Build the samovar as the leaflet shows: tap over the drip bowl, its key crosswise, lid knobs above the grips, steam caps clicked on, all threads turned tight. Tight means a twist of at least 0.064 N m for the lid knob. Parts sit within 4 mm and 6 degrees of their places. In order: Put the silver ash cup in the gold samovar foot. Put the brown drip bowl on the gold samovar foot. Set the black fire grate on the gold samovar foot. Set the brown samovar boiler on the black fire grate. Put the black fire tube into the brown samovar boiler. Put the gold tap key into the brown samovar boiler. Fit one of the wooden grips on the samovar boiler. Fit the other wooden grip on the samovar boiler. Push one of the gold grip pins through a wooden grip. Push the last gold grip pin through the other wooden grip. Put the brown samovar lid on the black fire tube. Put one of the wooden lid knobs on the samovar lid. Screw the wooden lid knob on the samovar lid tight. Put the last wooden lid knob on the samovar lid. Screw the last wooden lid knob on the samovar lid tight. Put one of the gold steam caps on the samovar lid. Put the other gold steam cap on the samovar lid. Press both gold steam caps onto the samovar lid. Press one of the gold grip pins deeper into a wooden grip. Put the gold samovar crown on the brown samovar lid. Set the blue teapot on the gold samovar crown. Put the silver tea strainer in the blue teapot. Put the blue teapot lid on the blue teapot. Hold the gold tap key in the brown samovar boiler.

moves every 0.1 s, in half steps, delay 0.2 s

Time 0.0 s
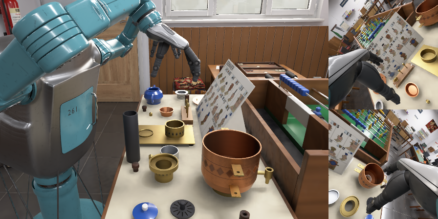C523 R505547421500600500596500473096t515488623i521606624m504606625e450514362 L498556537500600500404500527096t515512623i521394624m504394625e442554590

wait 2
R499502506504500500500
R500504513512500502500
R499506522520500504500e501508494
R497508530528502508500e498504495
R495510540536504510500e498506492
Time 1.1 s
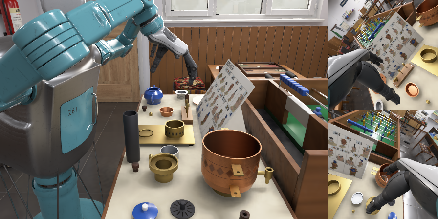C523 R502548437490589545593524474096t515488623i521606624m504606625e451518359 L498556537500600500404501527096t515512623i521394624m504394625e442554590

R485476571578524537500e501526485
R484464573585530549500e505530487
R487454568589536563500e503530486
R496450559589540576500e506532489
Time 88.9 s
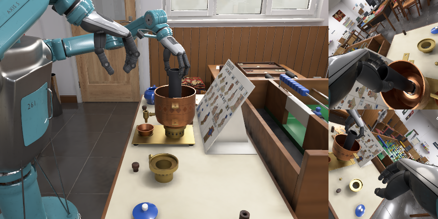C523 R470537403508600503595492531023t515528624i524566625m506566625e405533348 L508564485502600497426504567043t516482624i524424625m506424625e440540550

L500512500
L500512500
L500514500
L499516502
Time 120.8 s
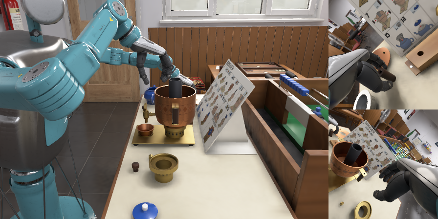C523 R490555439508600503595492531037t515521624i524573625m507573625e444538365 L528622571507600499400507503036t515479624i524428625m506428625e430568590

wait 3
Lt501495500i500504500m500506500
Lt501489500i500510500m500511500
Lt500492501i500508501m500504500
Lt500494499i500502500m500502499
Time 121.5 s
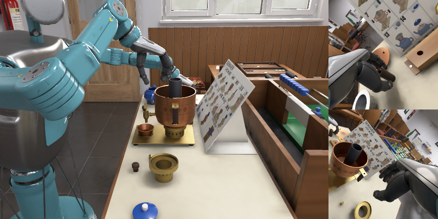C523 R490555439508600503595492531037t515521624i524573625m507573625e444538365 L528622571507600499400507503031t515477624i524430625m506431625e430568590

Lt500501500i500501500m500503500
Lt500499500i500502500m500501500
Lt501490497i499507498m500505498
Lt502479493i499511497m500508496
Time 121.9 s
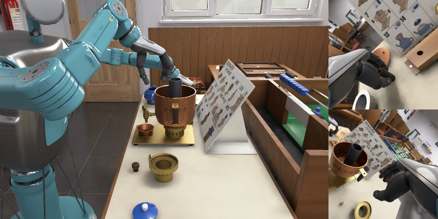C523 R490555439508600503595492531037t515521624i524573625m507573625e444538365 L528622571507600499400507503019t515471624i524436625m506437625e430568590

L500498500t502477492i498512496m499509496
L500492500t502480493i498511497
L500484500t502482494
L500474500t502483494m500508497
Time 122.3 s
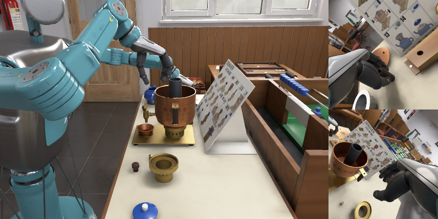C523 R490555439508600503595492531037t515521624i524573625m507573625e444538365 L528622571507600499400507503014t515467623i524438625m506438624e430568590

L500464500t502484495i499510497m500507498
L500456500t502486495i499509497m500506498e502478505
L500464500t501487496i499508497m500505498
L500482500t501489497
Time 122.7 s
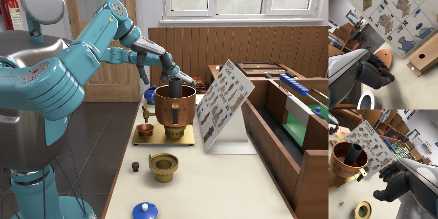C523 R490555439508600503595492531037t515521624i524573625m507573625e444538365 L528616571507600499400507503014t515467624i524438625m506438625e430565591

L500496500t501490497i499507498m500504498
Li499506498
hold
L496494491
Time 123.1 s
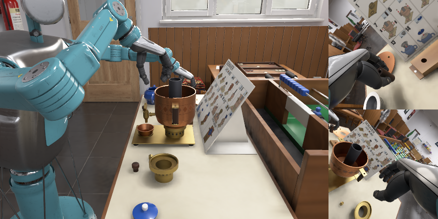C523 R490555439508600503595492531037t515521624i524573625m507573625e444538365 L528612571507600499400507503015t515468624i524438625m506438624e430564591

L489486474497500501500
L482474452495500502500
L476464435492500502500t501488496i499507498
L471458426490500502500
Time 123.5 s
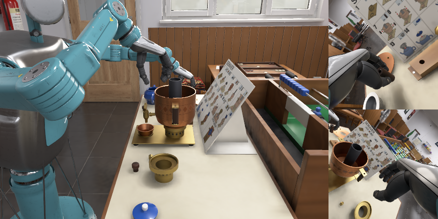C523 R490555439508600503595492531037t515521624i524573625m507573625e444538365 L526610568506600498400507503015t515468624i524438625m506438624e430563592

L468454420488500501500
L466450419488500501500t502488496m500505498
L466446419490500502500t502487496i498508497
L466440423489500503500e514480494
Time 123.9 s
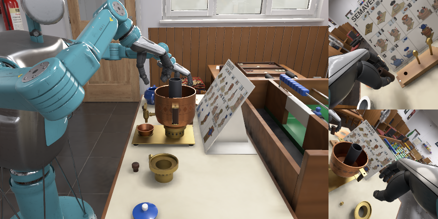C523 R490555439508600503595492531037t515521624i524573625m507573625e444538365 L520601551506599491400506503015t515467624i524438625m506438624e429561592

L466432428489500503500
L469442429489502503500t502486496m500506498
L473470427488502501500i499509498
L482502436490500502500
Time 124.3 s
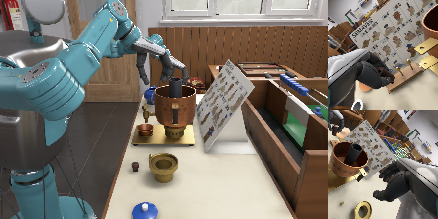C523 R490555439508600503595492531037t515521624i524573625m507573625e444538365 L512586533504598483400505502015t515467624i523438625m506438624e433558591

L490530451
L495534470497500501500
Lt502488496i499508497m500505498
L501504498t501489497i499507498m500504499
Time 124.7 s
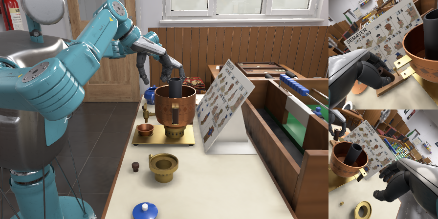C523 R491555439508600503595492531037t515521624i524573625m507573625e444538365 L509590522504598478400504502015t515468624i524438625m506438624e435561588

Lt501490497
Li498506498m500503499
Lt501491497
L499500497i499506498
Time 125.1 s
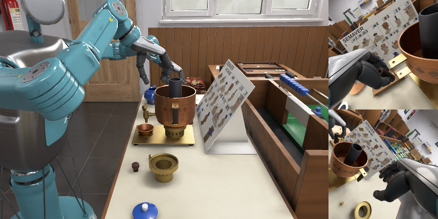C523 R490555439508600503595492531037t515521624i524573625m507573625e444538365 L509590522504597478400504502015t515468624i524438625m506438625e436561588

L499502488501500498500
L500504479502500496500t502489497
L499506481t502488497i499507498m500504498
L500508487t502487496i498508497m500505498
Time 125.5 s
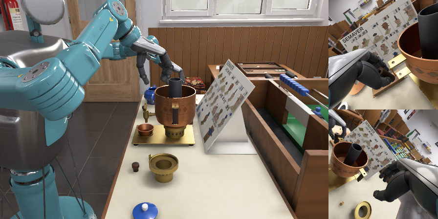C523 R490555439508600503595492531037t515521624i524573625m507573625e444538365 L509591521505598478400505502015t515468624i524438625m506438625e437562587

L501508494
L501508498t502488497i499508498
L500506500
hold
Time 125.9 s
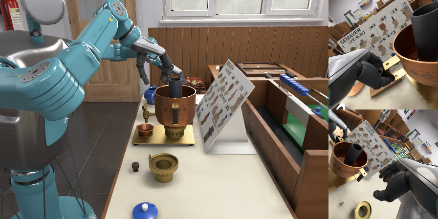C523 R490555439508600503595492531037t515521624i524573625m507573625e444538365 L509592518505598479400506502015t515468624i523438625m506438624e437562586

hold
L500498496512500499500t501490497i498507498m500504499
L498494490521500500500t501491497i498506498m500503499
L499492484525500500500t501491498
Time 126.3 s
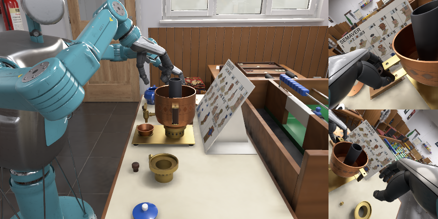C523 R490555439508600503595492531037t515521624i524573625m507573625e444538365 L509592518506598482400506502015t515468624i524438625m506438625e438562585

L500494482523500499500t501492498
L500498482514500499500
L499498484i499505498m500502499e514490487
L499498486
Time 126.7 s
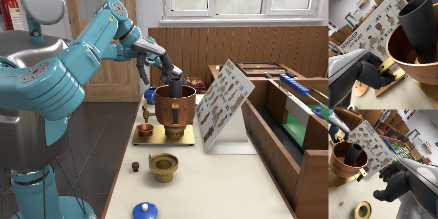C523 R491555439508600503595492531037t515521624i524573625m507573625e445538365 L509592515506600497400506503016t515469624i523438625m506438625e444561580

L499498488
L500498491
L499498493t501490497i499506498m500503499
L499500497i499507498m500504499
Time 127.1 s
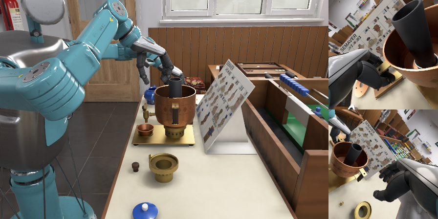C523 R491555439508600503595492531037t515521624i524573625m507573625e445538365 L509592513506600497400506503016t515469624i523438625m506438625e446560578

L500502500t501489497
L500502500
hold
hold
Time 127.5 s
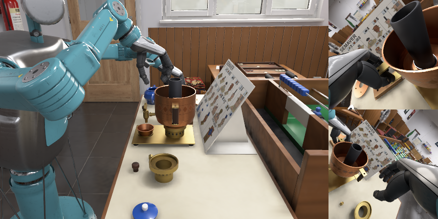C523 R490555439508600503595492531037t515521624i524573625m507573625e444538365 L509592512506600497400507503015t515468624i523438625m506438625e446560578

hold
Lt501493498i499505499m500503499
Lt500498500i500502500m500501500
Lt500501500i500499500m500499500
Lt500501500m500499500
Lt500501500i500498500m500498500
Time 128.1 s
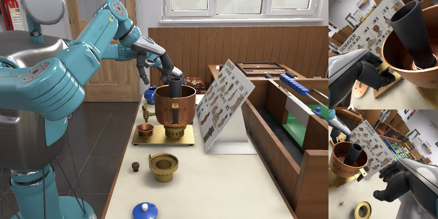C523 R490555439508600503595492531037t515521624i524573625m507573625e444538365 L509592512506600497400507503017t515470624i524437626m506437625e446560578

Lt500502500i500497500m500497500
Lt500506500i500494500m500494500
Lt500509500i500492500m500492500
Lm500493500
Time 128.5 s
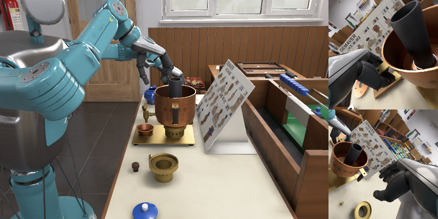C523 R490555439508600503595492531037t515521624i524573625m507573625e444538365 L509592512506600497400506503022t515471624i524435625m506435625e446560578

Li500496500
hold
hold
hold
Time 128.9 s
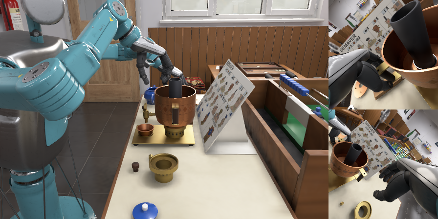C523 R490555439508600503595492531037t515521624i524573625m507573625e444538365 L509592512506600497400506503038t514479624i524427626m506427625e446560578

hold
L500498500
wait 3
L500500504
L500498525
L502494548502502501500
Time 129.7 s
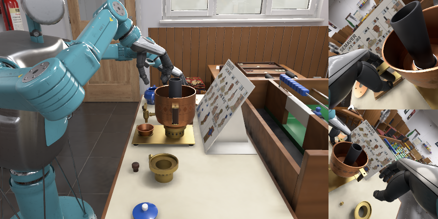C523 R490555439508600503595492531037t515521624i524573625m507573625e444538365 L509592513506600497400507503038t514479624i524427626m506427625e446560578

L504486561502512501500
L506476557500522500500
L512460533500530500500
L519448503501536498500
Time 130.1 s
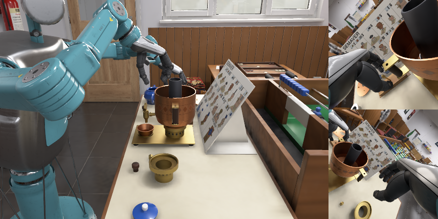C523 R490555439508600503595492531037t515521624i524573625m507573625e444538365 L509589524506600497401506512038t514479624i524427626m506427625e439558585

L528462481501538498500
L536488471500538500500
R500500500 L537522472500536500500
L536546479501536498500
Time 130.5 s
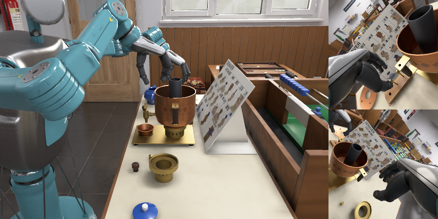C523 R490555439508600503595492531037t515521624i524573625m507573625e444538365 L514581522506600496406507534038t514479624i524427626m506427625e441556583

L534554482501538498500
L533552484501536498500
L522552489501528498500e511516483
L506552497501518498500
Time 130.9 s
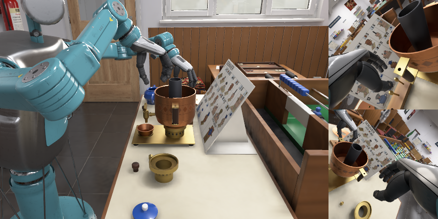C523 R490555439508600503595492531037t515521624i524573625m507573625e444538365 L523591517505600495421507561038t514479624i524427626m506427625e446561578

L500532500500508500500
L499512502500502500500
hold
hold
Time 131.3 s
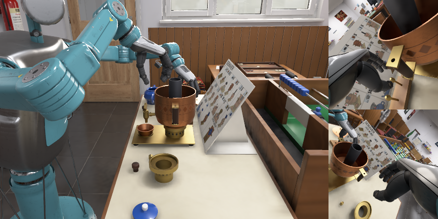C523 R490555439508600503595492531037t515521624i524573625m507573625e444538365 L523599517505600495426507567038t514479624i524427626m506427625e446563577

L504518502t501496500i500503500m500503500
L504534505t501494500i500505500m500505500
L504540505i500505500m500505500
L501534503i500502500m500502500
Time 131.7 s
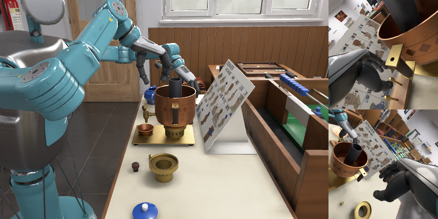C523 R490555439508600503595492531037t515521624i524573625m507573625e444538365 L524601517505600495426507567034t515478624i524428626m506428625e446565577

L500524500t501490498i500505499m500504499
L500518500t500498500i500502500m500501500
L500512500t499502500i500501500
Lt499505501i500498500
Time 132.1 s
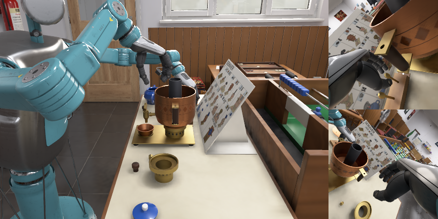C523 R490555439508600503595492531037t515521624i524573625m507573625e444538365 L524607518505600495426507567021t516470624i524434625m506433625e445567577

Li500499500
L500500500
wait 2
Lt500495500i500505500m500505500
Li500510500m500510500
Lt500495500i500505500m500505500
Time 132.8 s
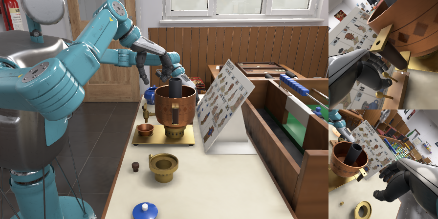C523 R490555439508600503595492531037t515521624i524573625m507573625e444538365 L524609518505600495426507567026t515474624i524433625m506433625e445568576

Lt500496500i500505500m500505500
Lt500496500i500503500m500503500
Lt500496500
Lt500497499i500502499m500502499
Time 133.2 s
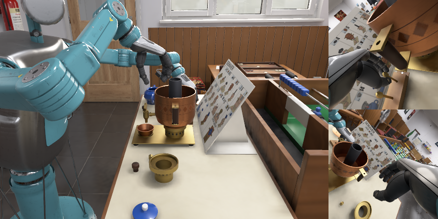C523 R490555439508600503595492531037t515521624i524573625m507573625e444538365 L524608518505600495426507567010t515467624i524441626m506442625e445568576

Lt501492497i499504498m500504498
L500498500t501487496i499507498m499506497
L500492500t501487496
L500482500t501486495i499507497m500506497
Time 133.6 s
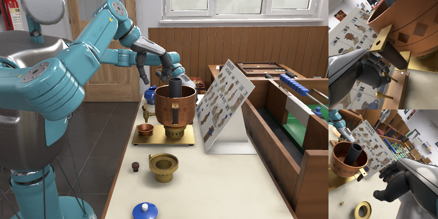C523 R490555439508600503595492531037t515521624i524573625m507573625e444538365 L524609518505600495426507567007t516465624i524443625m507443625e445568576

L500472500t501488496i498507497
L500464500m500506498
L500456500t501490497i498507498m499505498
L500460500
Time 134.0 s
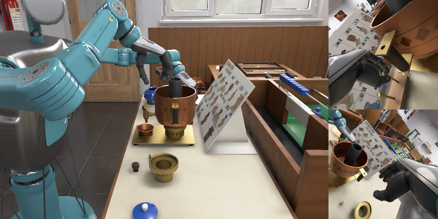C523 R490555439508600503595492531037t515521624i524573625m507573625e444538365 L524603518505600495426507567005t515463624i524443625m507444625e446566577

L500478500
Lt500491497i499506498m500504498
Lm500503499
Lt500492498
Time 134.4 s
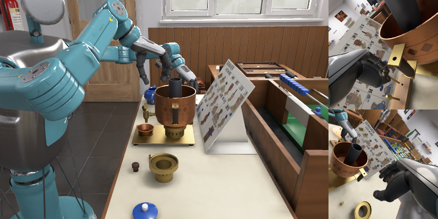C523 R490555439508600503595492531037t515521624i524573625m507573625e444538365 L524598518505600495426507567005t515464624i524443625m506444625e446564577

R498500490 L503488495501498498500t500493498i499505498
R499500472 L507464488500494500500
R498500452 L511438479500490500500t501493498i499504499
R498500436 L514420473500488500500t501494498m501502499e524456476
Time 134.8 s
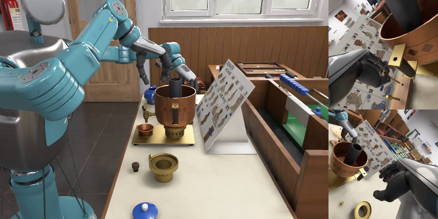C523 R490555436508600503595492531037t515521624i524573625m507573625e443538363 L525595516505600495425507566005t515464624i524444625m506444625e447562576

R498502431 L515410467500486500500
R497502437 L516404465500486500500
R497500455 L515404463500486500500t500495498
R500500479 L514406460500484500500
